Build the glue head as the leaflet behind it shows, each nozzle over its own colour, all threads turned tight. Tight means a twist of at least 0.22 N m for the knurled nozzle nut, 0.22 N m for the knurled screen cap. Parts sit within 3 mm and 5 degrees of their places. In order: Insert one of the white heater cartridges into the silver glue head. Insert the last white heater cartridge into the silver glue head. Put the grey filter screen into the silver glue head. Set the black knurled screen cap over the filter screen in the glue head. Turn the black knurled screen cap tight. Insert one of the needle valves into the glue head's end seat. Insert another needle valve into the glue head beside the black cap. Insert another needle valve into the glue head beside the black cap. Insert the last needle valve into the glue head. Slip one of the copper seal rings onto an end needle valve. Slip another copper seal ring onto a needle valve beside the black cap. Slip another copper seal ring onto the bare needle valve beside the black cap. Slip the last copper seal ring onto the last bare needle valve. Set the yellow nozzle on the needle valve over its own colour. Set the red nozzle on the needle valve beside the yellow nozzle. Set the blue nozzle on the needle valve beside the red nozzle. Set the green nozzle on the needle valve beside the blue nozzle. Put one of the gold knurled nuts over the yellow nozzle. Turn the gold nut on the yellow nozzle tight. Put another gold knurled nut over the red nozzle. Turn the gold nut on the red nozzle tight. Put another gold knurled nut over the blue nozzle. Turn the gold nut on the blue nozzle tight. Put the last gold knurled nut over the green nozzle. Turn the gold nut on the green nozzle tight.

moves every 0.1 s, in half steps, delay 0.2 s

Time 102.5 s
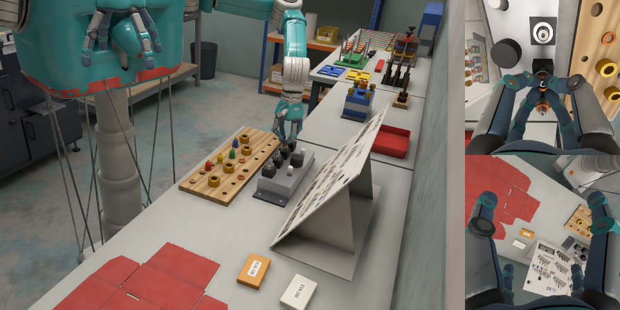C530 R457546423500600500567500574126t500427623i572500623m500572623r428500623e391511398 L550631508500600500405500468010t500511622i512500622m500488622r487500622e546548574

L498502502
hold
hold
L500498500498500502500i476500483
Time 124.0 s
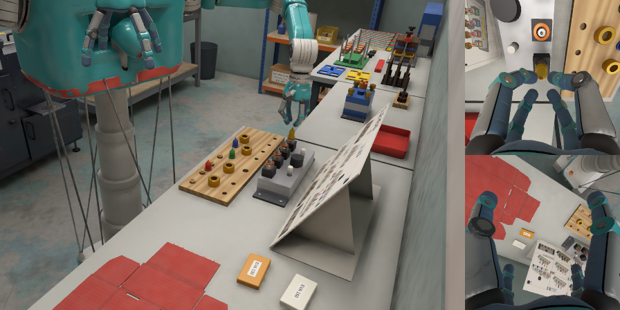C530 R457546423500600500567500574126t500427623i572500623m500572623r428500623e391511398 L554615520500600500406500467026t500520623i520500623m500480623r480500623e545535587

L408486467
L404504465
L406514465
L408526467e503526438
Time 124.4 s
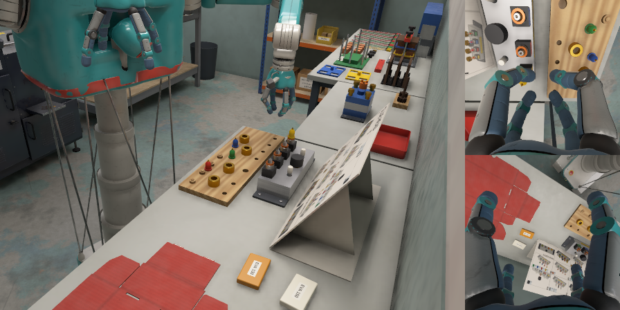C530 R457546423500600500567500574126t500427623i572500623m500572623r428500623e391511398 L539609514500600500406500467030t500521623i521500623m500478623r479500623e546534584

L408532467e500528434
L410538469
L414544469
L416552470
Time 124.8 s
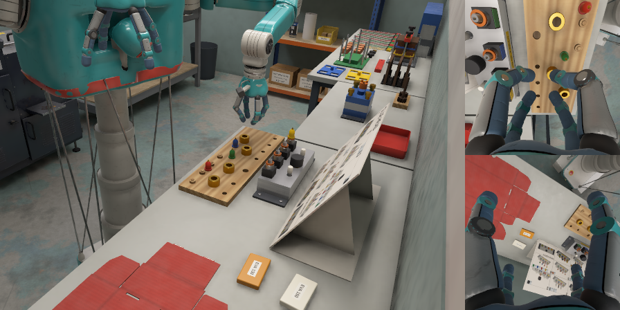C530 R457546423500600500567500574126t500427623i572500623m500572623r428500623e391511398 L517616506500600500406500467030t500521623i522500623m500478623r479500623e546542567

L420554472
L429560476
L441564479
L461556486
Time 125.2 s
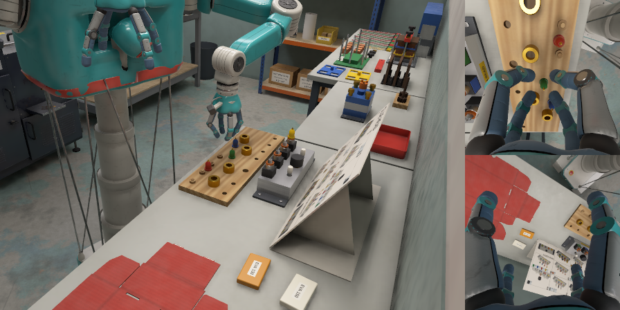C530 R457546423500600500567500574126t500427623i572500623m500572623r428500623e391511398 L499627500499600500406499467030t500521623i522500623m500478623r479500623e542554553

L480542493
L492522498
hold
L500498502
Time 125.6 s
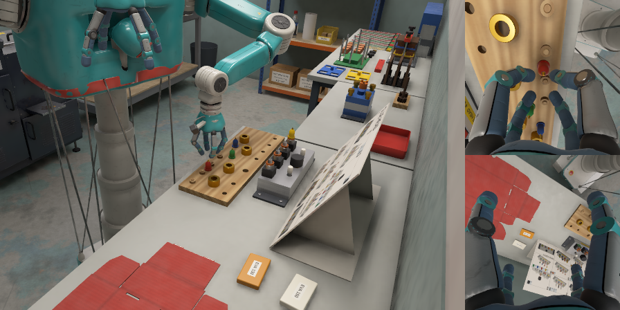C530 R457546423500600500567500574126t500427623i572500623m500572623r428500623e391511398 L492638497500600500406500467030t500521623i522500623m500478623r479500623e538561548

hold
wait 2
L500516502500500498500
L500534502t500496500i496500500m500505500r504500500
L500542502i495500500m500506500
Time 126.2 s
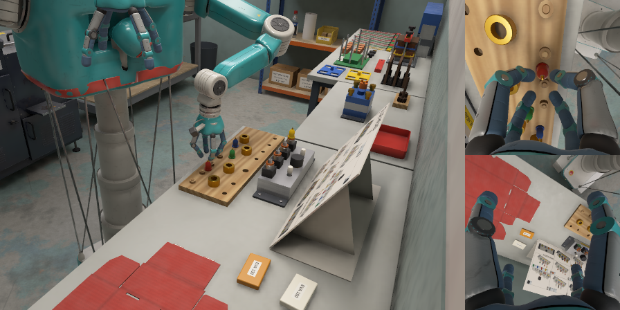C530 R457546423500600500567500574126t500427623i572500623m500572623r428500623e391511398 L492639497500600500406499467030t500521623i522500623m500478623r479500623e538563548

L500536500500502500500t500495500i495500500r504500500
L498520500t500495500i495500500m500506500r505500500
L498504500t500496500i495500500m500506500
Lt500495500i495500500m500506500r505500500
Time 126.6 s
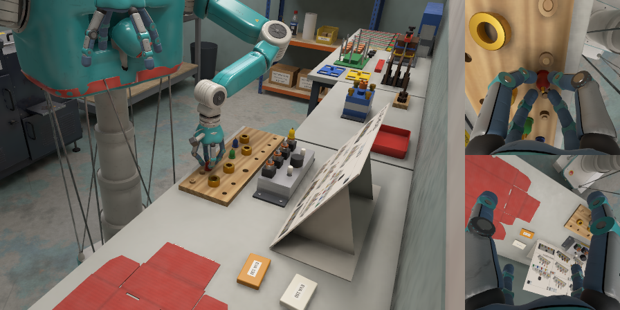C530 R457546423500600500567500574126t500427623i572500623m500572623r428500623e391511398 L492647497500600500405500468021t500518623i518500623m500483624r482500623e536567548

Lt500501500i494500500m500501499r505500500
Lt500499499i497500499m500504498r502500499
Lt500495497i493500496m500510495r506500496
L500496502t500491496i488500493m500514493r511500494
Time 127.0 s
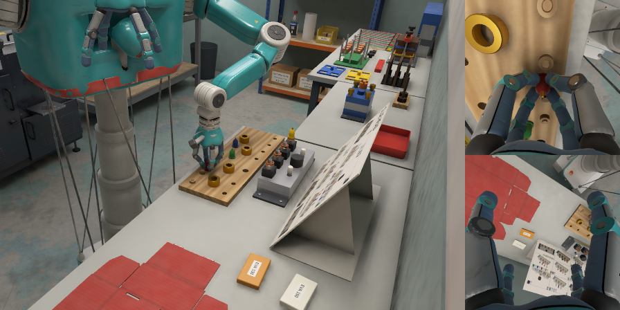C530 R457546423500600500567500574126t500427623i572500623m500572623r428500623e391511398 L492648497500600500405500468015t500515624i514500624m500486625r485500624e536567548

L502480502t500490495i486500492m500516492r513500493
L508462502
L528448506i487500493m500515492
L551440511t500491496
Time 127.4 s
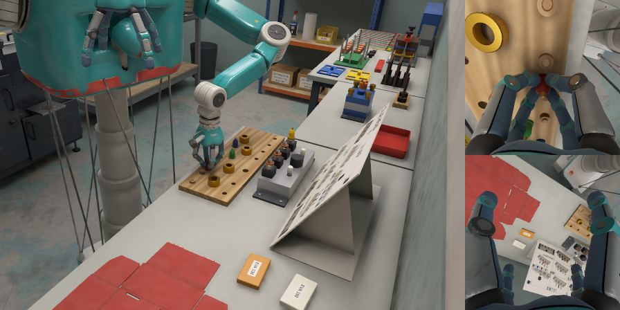C530 R457546423500600500567500574126t500427623i572500623m500572623r428500623e391511398 L493646497500600500405500468013t500514623i513500623m500487623r486500623e537565548

L569440514
L577444516
L583450516
L585454515
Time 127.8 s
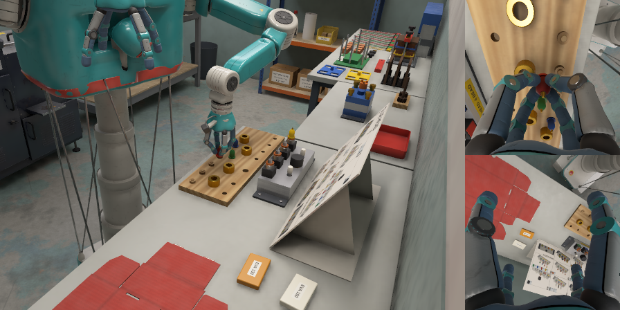C530 R457546423500600500567500574126t500427623i572500623m500572623r428500623e391511398 L505634499500600500405500468013t500514623i513500623m500487623r486500623e543554557

L589460517
L589464519
L591468519
L591472517
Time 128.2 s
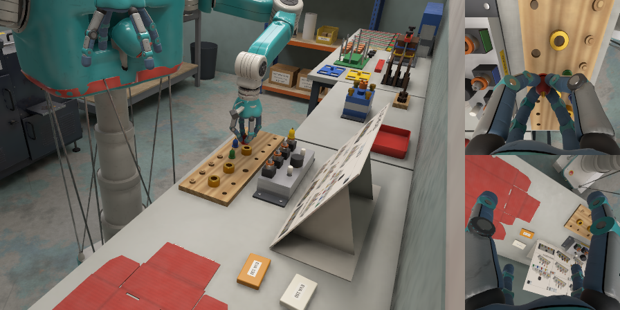C530 R457546423500600500567500574126t500427623i572500623m500572623r428500623e391511398 L521626502500600500405500468013t500514623i513500623m500487623r486500623e545547565

L589484517
L579496516
L557510513
L532518508
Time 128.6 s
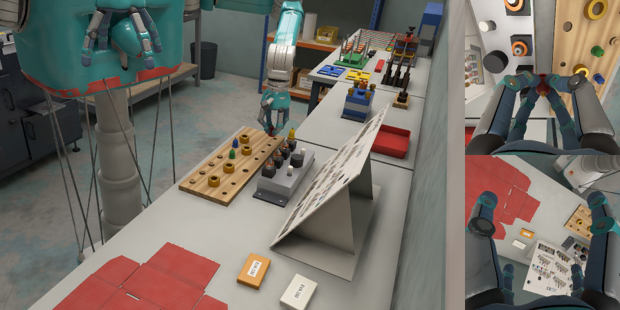C530 R457546423500600500567500574126t500427623i572500623m500572623r428500623e391511398 L543621506500600500405500468013t500514623i513500623m500487623r486500623e546541574

L512514503
hold
hold
L498498502
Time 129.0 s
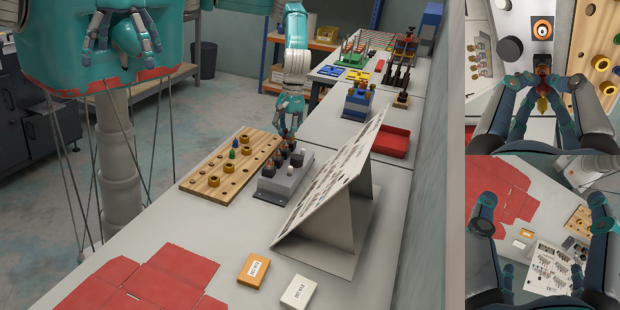C530 R457546423500600500567500574126t500427623i572500623m500572623r428500623e391511398 L550624508500600500405500468013t500514623i513500623m500487623r486500623e546543575

hold
L500502500
L498508500500498500500
L498516500
L498518500
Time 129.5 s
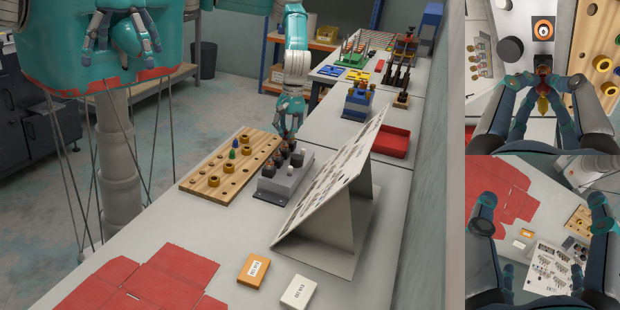C530 R457546423500600500567500574126t500427623i572500623m500572623r428500623e391511398 L550625508500600500405500467013t500514623i513500623m500487623r486500623e546544574

L498516502e500504494
L500512502
L500504500
Lt500491495i487501493m499514493r512501494
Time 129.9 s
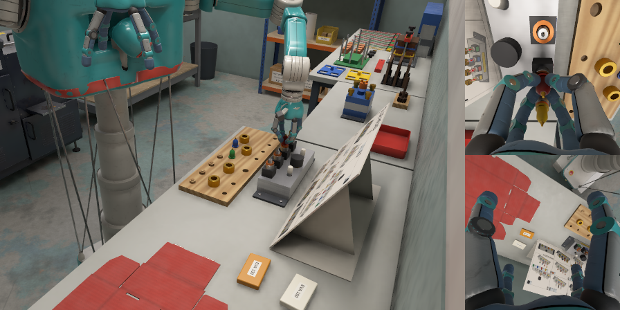C530 R457546423500600500567500574126t500427623i572500623m500572623r428500623e391511398 L549629508500600500406500467013t500514623i513500623m500487623r486500623e546545574

hold
hold
hold
Lt500495498i493500497m500508497r507500497
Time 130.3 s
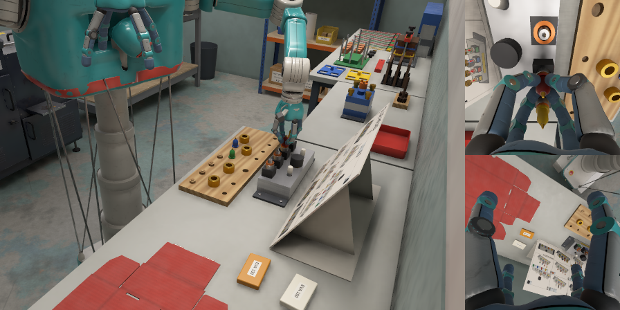C530 R457546423500600500567500574126t500427623i572500623m500572623r428500623e391511398 L550630508500600500406500467013t500513623i513500623m500487624r486500623e546545573

Lt500499500i499500500m500501500r501500500
Lt500501500i501500500m500499500r499500500
L500494502t500503500i502500500m500498500r497500500
L500480502t500504499i503500499m500497499r496500499
L498458502t500499499i499500499m500501499r501500499
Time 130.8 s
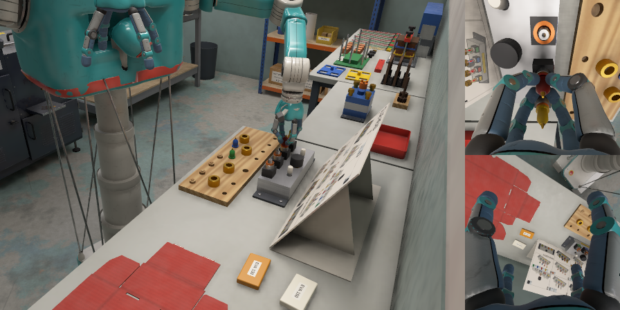C530 R457546423500600500567500574126t500427623i572500623m500572623r428500623e391511398 L550629508500600500406500467016t500515623i514500624m500486624r485500623e546545573

L492436504t500505500i507500500m500493500r495500500
L485426511m500493500
L467436526m500494500
L448458541
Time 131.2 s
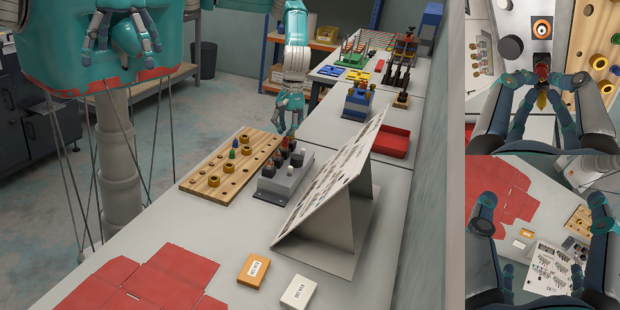C530 R457546423500600500567500574126t500427623i572500623m500572623r428500623e391511398 L548618508500600500406500467025t500520623i519500623m500481624r481500623e546539577

L431484552
L423508558
L421528560500500502500
L423540558
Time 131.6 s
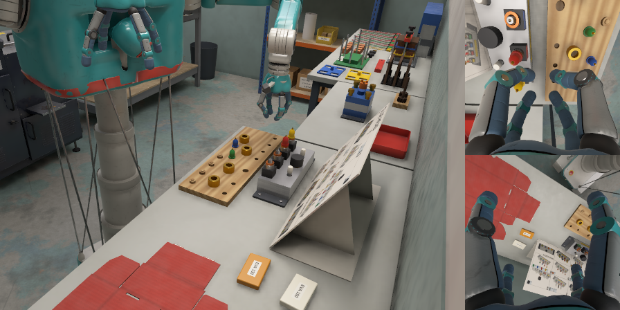C530 R457546423500600500567500574126t500427623i572500623m500572623r428500623e391511398 L537613517501600500406501467030t500521623i522500623m500478624r479500623e546535583

L429552554e495524518
L435560550
L442566543
L452570537
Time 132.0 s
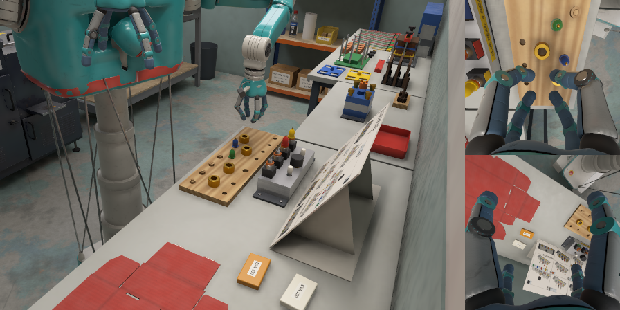C530 R457546423501600500567500574126t500427623i572500623m500572623r428500623e391511398 L520625530500600500406500467030t500522623i522500623m500478624r479500623e544540591

L469560524
L485546511
L494524504
L498506502
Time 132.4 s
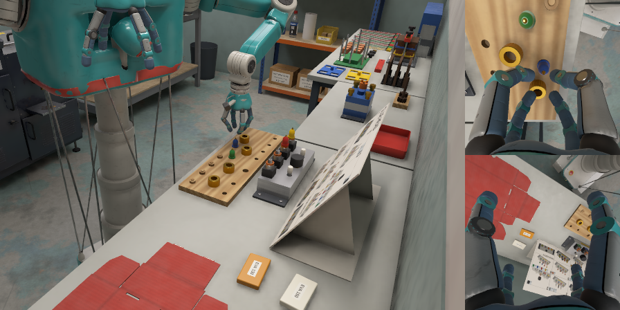C530 R457546423500600500567500574126t500427623i572500623m500572623r428500623e391511398 L513637535500600500406500467030t500522623i522500623m500478624r479500623e544548592

hold
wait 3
L502496500
hold
L500498500
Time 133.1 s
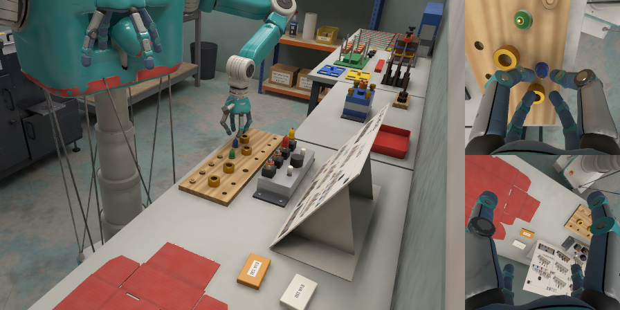C530 R457546423500600500567500574126t500427623i572500623m500572623r428500623e391511398 L512639536500600500406500467030t500522623i522500623m500478624r479500623e543551592

hold
hold
L498516502
L498536502t500496500i495500499m500505499r503500500
L498542502i494500499m500506499r504500500
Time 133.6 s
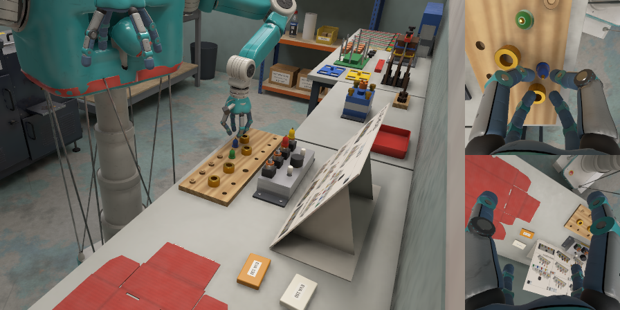C530 R457546423500600500567500574126t500427623i572500623m500572623r428500623e391511398 L513639535500600500406500467030t500522623i522500623m500478624r479500623e543551592

L500536500t500496500i495500500m500506500r504500500
L498520500t500496500i496500500m500505500r504500500
L498506500t500496500i496500500m500505500r504500500
Lt500496500i495500500m500505500r504500500
